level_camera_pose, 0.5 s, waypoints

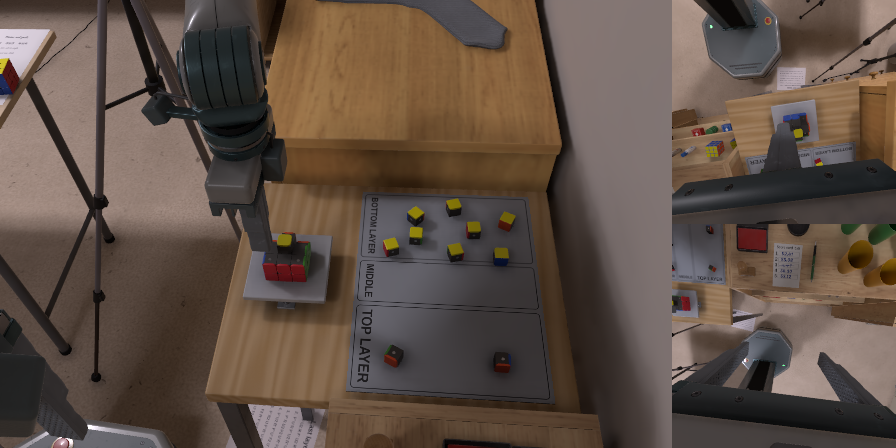R -213 406 102, 0 100 0, -17 0 -99, 128. L -124 625 496, 0 100 0, 11 0 99, 0. Base. Camera 1603, -4 77 64, 100 5 0
R447601276500600500483500401128 L469656374500600500511500599000 B500500500

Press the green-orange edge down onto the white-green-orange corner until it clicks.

R447602275 L505673349500600500553500585026
